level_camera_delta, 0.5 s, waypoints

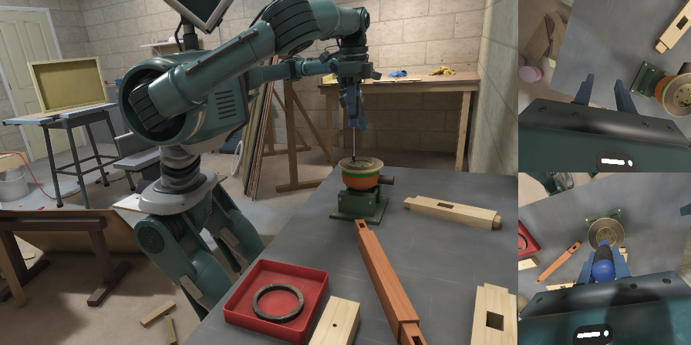R 233 173 893, 0 100 0, 50 0 87, 28. L 316 269 1091, 30 95 -9, -31 1 -95, 38. Base. Camera 1227, -3 34 94, 100 10 0

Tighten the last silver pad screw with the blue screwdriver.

R500500500500370500473 L500500500 B500500500
